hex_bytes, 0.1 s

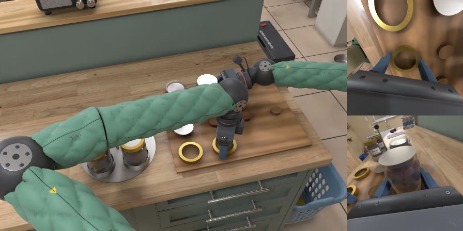R 73 764 758, -94 26 -20, -21 0 98, 71. L 118 786 567, 0 100 0, 24 0 97, 71. Camera 811, -3 75 66, 100 5 0

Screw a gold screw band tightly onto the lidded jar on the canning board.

80080080080080080070B80C7FD77C8047F77E46DD
